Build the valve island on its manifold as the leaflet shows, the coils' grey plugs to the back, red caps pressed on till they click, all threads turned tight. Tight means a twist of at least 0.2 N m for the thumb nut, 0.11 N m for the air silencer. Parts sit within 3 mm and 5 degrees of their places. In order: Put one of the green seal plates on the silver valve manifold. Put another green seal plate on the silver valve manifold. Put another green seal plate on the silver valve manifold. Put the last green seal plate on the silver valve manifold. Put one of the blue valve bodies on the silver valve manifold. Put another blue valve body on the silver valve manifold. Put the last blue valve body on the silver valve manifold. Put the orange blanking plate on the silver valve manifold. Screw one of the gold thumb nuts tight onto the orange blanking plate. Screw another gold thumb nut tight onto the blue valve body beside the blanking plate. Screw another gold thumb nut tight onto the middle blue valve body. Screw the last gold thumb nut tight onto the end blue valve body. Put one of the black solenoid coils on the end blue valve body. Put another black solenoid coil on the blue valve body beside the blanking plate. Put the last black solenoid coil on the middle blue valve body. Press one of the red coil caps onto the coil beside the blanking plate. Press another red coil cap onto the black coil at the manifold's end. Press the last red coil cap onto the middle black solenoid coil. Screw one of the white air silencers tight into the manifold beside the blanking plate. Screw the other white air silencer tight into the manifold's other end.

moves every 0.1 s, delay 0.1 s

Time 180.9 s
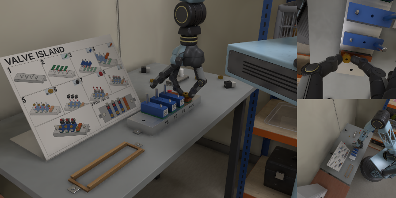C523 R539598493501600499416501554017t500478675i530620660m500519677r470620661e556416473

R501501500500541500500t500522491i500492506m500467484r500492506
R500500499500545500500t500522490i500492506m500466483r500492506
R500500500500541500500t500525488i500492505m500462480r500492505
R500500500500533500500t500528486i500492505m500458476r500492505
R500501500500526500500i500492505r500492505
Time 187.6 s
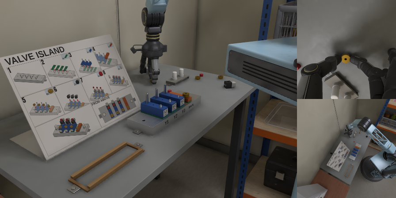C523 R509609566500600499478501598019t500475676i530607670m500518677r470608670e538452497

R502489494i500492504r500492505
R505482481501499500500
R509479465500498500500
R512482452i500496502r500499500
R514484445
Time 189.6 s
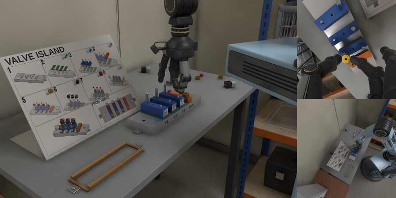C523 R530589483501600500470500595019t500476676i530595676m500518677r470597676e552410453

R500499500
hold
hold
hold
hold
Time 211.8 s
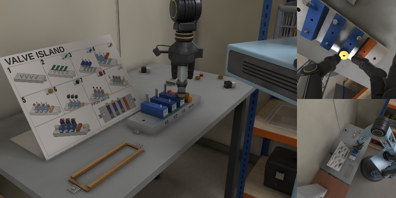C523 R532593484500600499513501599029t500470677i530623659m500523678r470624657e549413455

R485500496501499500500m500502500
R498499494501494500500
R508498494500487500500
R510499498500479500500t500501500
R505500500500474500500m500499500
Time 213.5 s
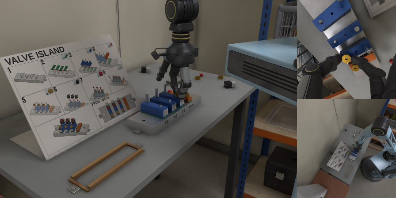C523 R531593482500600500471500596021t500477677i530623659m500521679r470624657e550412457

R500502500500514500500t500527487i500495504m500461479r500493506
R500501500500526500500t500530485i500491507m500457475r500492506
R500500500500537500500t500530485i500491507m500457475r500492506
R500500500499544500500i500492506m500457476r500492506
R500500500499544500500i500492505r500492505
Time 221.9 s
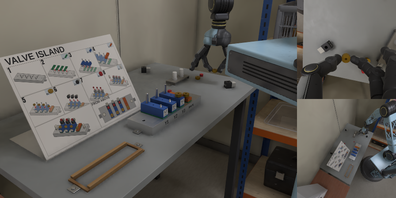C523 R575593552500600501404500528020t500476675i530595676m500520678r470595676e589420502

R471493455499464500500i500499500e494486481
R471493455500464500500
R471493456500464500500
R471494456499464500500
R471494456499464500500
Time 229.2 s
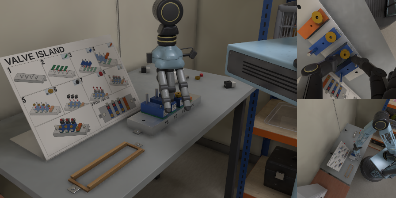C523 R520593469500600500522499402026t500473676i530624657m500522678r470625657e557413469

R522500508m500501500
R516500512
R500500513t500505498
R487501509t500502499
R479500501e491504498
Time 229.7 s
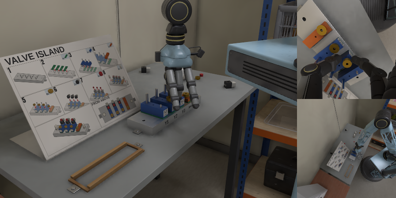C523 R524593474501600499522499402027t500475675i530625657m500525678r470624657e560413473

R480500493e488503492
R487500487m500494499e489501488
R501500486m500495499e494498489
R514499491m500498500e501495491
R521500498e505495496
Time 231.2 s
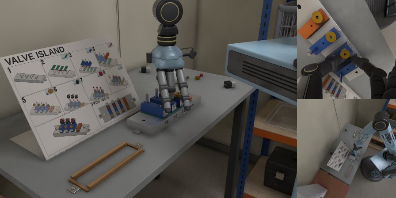C523 R520593469500600500522500402026t500473676i530625657m500522678r470624657e556413468

R521501507m500501500e508497504
R515500512t500506499e508500509
R500500513e506502511
R487500510t500503499e500504509
R479500501t500501500e494506503
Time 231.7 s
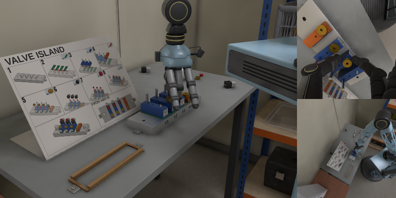C523 R524593474501600499522499402027t500475676i530625657m500526679r470624657e559413472

R479499493e491504496
R488500487t500499500m500494499e491501491
R501501486m500495499e494498489
R514500491m500498500e500496491
R520500499e505495496
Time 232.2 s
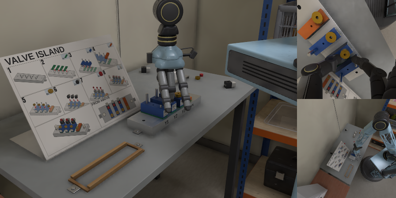C523 R520593469500600500522500402026t500473676i530625657m500522678r470624657e556413468

R521500507e509497504
R515500512t500505499m500501500e509499509
R500500513t500506499e506502511
R487500510t500503500e500504509
R480500501t500501500e494505504
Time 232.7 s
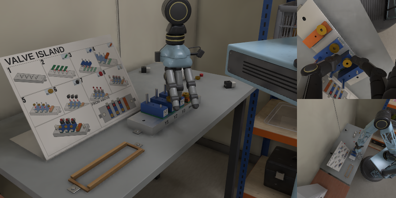C523 R524593474501600499522499402027t500475676i530625657m500526679r470624657e559413472

R479500493m500497499e491504497
R487500487e491501491
R501500486m500495499e495498489
R515499490m500499500e500495491
R520500499e505496497
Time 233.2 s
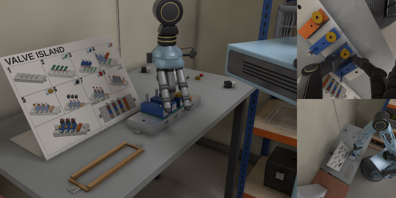C523 R520593469500600500522500402026t500473677i530625657m500523678r470624657e556413468

R518501506t500502499e507498504
R513501509t500505498e507500508
R505500508t500506498e504500506
Re502500503
Rt500501500
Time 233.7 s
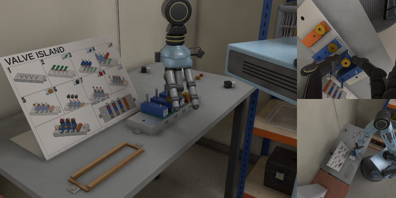C523 R525593472500600499522499402024t500475675i530625657m500523678r470624657e559413470

hold
hold
R497500503
R492500507
R486500505
R481500497
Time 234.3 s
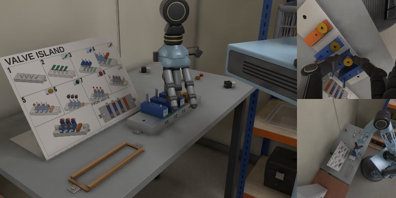C523 R523593474501600499522499402029t500475676i530625657m500528679r470624657e559413472

R483500490m500495499
R493501486m500494498
R508500488m500497499
R519499494m500499500
R521499503
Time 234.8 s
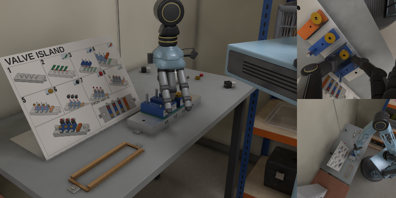C523 R521593469500600500522500402027t500471677i530625657m500522678r470624657e557413468

R520500510500500499500m500501500
R508500513t500506499
R493500513
R482500506t500501499
R478500496
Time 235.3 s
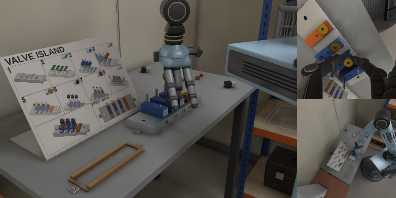C523 R523593474501600499522499403029t500475676i530625657m500528679r470624657e559413472

R483501489m500495499
R493501485m500493499
R508500488t500500501m500497500
R519499494m500499500
R522500504
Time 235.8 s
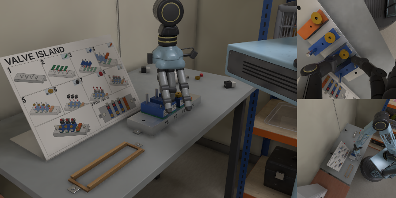C523 R521593469501600500522500403027t500471677i530625657m500522678r470624657e557413468

R520500510t500504499m500501500
R507500513t500506498
R493500513
R482500505
R478500496t500500501
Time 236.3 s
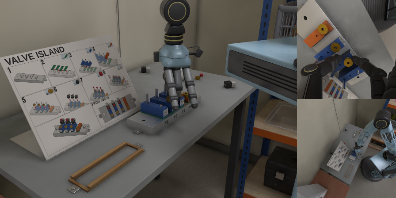C523 R523593474501600499522499402029t500475676i530625657m500527679r470624657e559413472

R482500489t500500501m500495499
R493501486m500494499
R509500488
R519500494t500500499m500499500
R521500504m500501500
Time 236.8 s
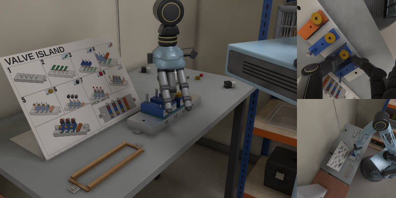C523 R521593469501600500522500402028t500471677i530625657m500522678r470624657e557413469

R520500510m500501500
R508500513t500506498
R493500513
R482500505t500502500
R478500496t500500501
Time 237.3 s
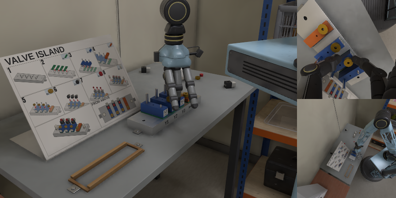C523 R523593474501600499522499403029t500475675i530625657m500527679r470624657e559414473

R482500489m500495499
R493501486m500494499
R508500488
R519500494m500499500
R521500504t500501499
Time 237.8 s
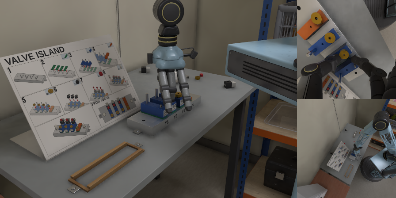C523 R521593469501600500522500403028t500471677i530625657m500522678r470624657e557413469

R520500510m500501500
R508500513t500506498
R493500513
R482500506t500501500
R478500496
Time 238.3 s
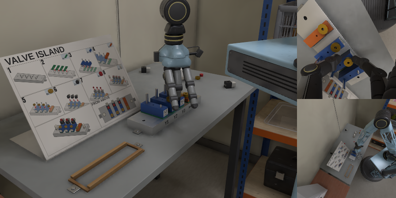C523 R523593474501600499522499403029t500475675i530625657m500528679r470624657e559414473

R482500489m500495499
R493501485m500493498
R509500488m500497499
R519499494
R521500504m500501501
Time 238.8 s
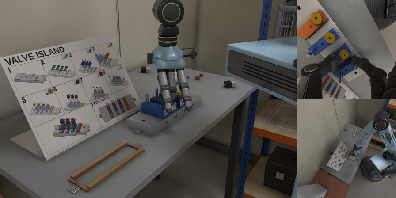C523 R521593469501600500522500403028t500471677i530625657m500522677r470624657e557413469

R520500511
R508500513t500507498
R493500513
R482501505t500501500
R478500497
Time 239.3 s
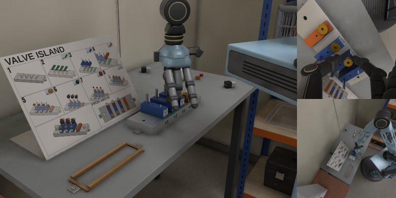C523 R523593474501600499522499402028t500476675i530625657m500527679r470624657e560414473

R482500489m500495499
R493500486m500494498
R509500488m500497499
R519499494m500499500
R521500503
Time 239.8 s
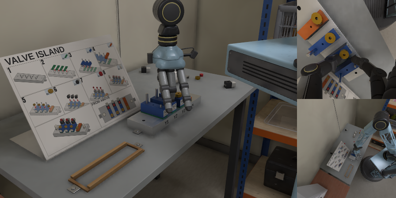C523 R521593469501600500522500402028t500471677i530625657m500522678r470624657e557413469

R520501510m500501500
R508501513t500507498e505501507
R493500513
R482500506t500502499
R478500497
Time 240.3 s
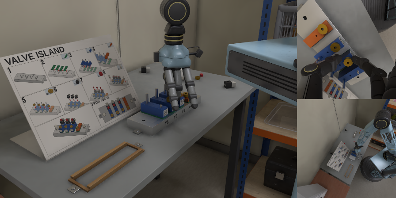C523 R523593474501600499522499402028t500476675i530625657m500527679r470624657e559414472

R483500490t500499500m500495499
R493500485m500493499
R508500488m500497500
R518499494
R521500504m500501500
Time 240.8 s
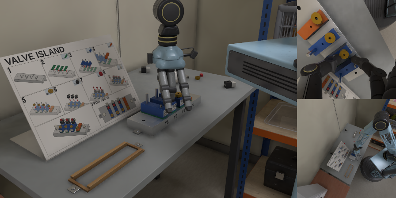C523 R521593469501600500522500402027t500471676i530625657m500522678r470624657e557413469

R520500510t500504500
R508501513t500506499
R493500513
R482500505t500501500
R478500496
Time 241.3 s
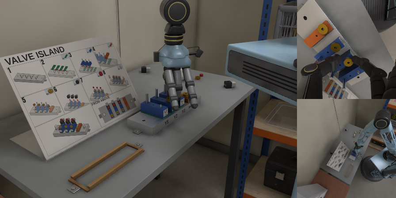C523 R523593474501600499522499403029t500475676i530625657m500528679r470624657e559414473

R483500489m500495499
R493500486m500493499
R509500488m500497499
R519500494m500499500
R519500503m500501500
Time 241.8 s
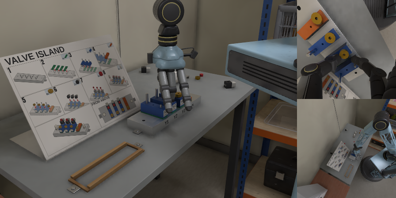C523 R521593469501600500522500403027t500471677i530625657m500522678r470624657e557413469

R516500509t500504499
R508500509t500506498
R503500506t500506498
Rt500502499
hold
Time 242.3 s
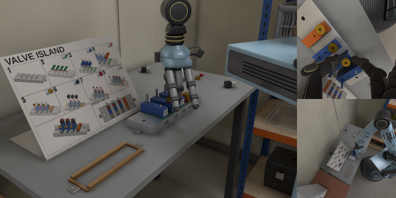C523 R525593472501600500522499402024t500476675i530625657m500523678r470624657e560413471

R500500500t500499501
R498500502
R494500506
R489500507
R484500501
R481500493m500496499
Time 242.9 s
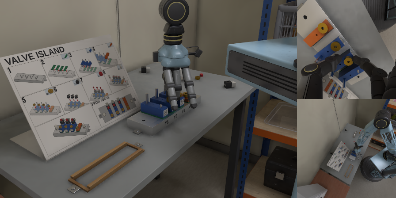C523 R523593474501600500522499402030t500475676i530625657m500528679r470624657e559414473

R487501487m500493499
R501501486m500494499
R515499491m500498500
R521500498m500501500
R521500507t500503499
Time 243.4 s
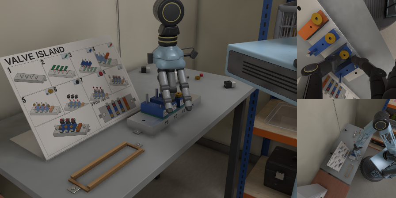C523 R521592469501600500522500403027t500471677i530625657m500522678r470624657e558413469

R515500512
R500500514t500506498
R487501510t500502499
R479500501
R479500492
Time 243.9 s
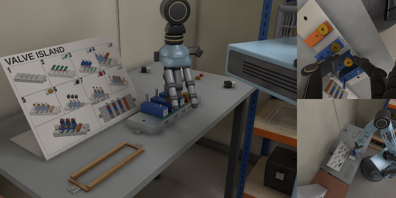C523 R523593474501600499522499402028t500475676i530625657m500527679r470624657e559414473

R487500487m500494498
R501500486m500494499
R514499491m500498500
R520500498
R518501507m500501500
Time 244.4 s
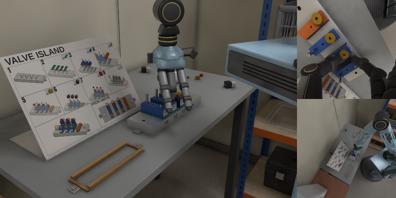C523 R521592469501600500522500402027t500471676i530625657m500522678r470624657e558413469

R512501510500499500500t500504499m500502500
R498499506500493500500
R490498501500488500500
R491499499500489500500t500500501
R498500499500492500500t500501500e499501502
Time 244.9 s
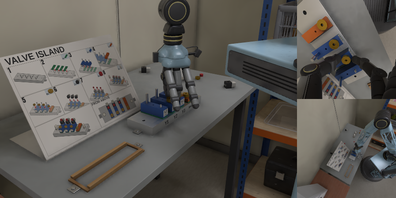C523 R522592472501600500533500405027t500474676i530625657m500524678r470624657e560413473

R500502500500490500500m500499500
R500502500500488500500
R500502500500492500500
R500500500500497500500
hold
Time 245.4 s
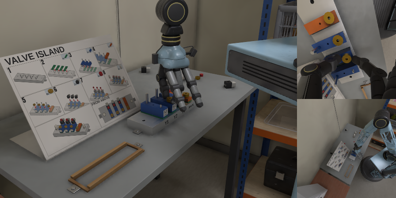C523 R522593472501600500546500411025t500475676i530625657m500523678r470624657e559414474

hold
hold
hold
R500500500500501500500t500504500m500496500
Rt500505500m500495500
R500500500500502500500m500495500
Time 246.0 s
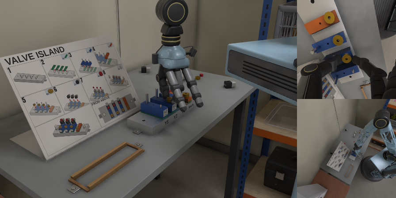C523 R522593472501600500546500411023t500476676i530625657m500522678r470624657e559414474

R501501500500507500500t500505498i500499501m500491497
R501502500500514500500t500516493i500496504m500474488r500497503
R500502500500529500500t500526487i500493506m500460477r500493506
R500501500500541500500t500529486i500491507m500457475r500491508
R500501500500540500500i500491507m500457475r500492506
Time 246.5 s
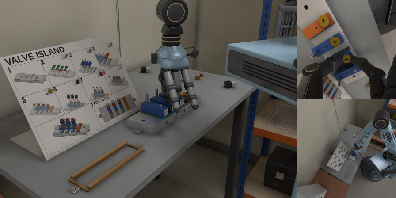C523 R522593472501600500519500402017t500479675i530618663m500519677r470620661e557413470

R501501500500530500500i500494505m500457476r500491506
R501500499500524500500i500497502r500494504
R500500499500521500500r500498501e495499491
R500500499500514500500i500498501
Ri500497502
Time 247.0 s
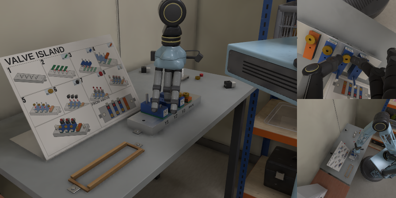C523 R522593472501600500471500404016t500479675i530609670m500519677r470604673e555413466

Ri500496502
hold
hold
R500500499500518500500i500496502r500505497
R500500499500534500500i500495502
